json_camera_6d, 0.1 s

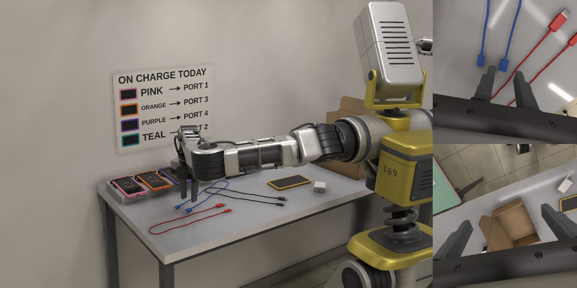R 628 -141 1571, -2 94 33, -91 12 -40, 110. L -88 170 1447, -2 94 33, 83 20 -52, 30. Base. Camera 1518, 2 -94 -33
{"right": {"position": [0.628, -0.141, 1.571], "rotation": [0.418, 0.310, -0.854, -0.908, 0.123, -0.400], "gripper": 0.110}, "left": {"position": [-0.088, 0.170, 1.447], "rotation": [0.551, -0.266, 0.791, 0.834, 0.196, -0.515], "gripper": 0.030}, "base": [0.000, 0.000, 0.000]}

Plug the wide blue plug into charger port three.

{"right": {"position": [0.628, -0.141, 1.571], "rotation": [0.418, 0.310, -0.854, -0.908, 0.124, -0.399], "gripper": 0.110}, "left": {"position": [-0.089, 0.173, 1.449], "rotation": [0.548, -0.288, 0.785, 0.837, 0.195, -0.512], "gripper": 0.030}, "base": [0.000, 0.000, 0.000]}
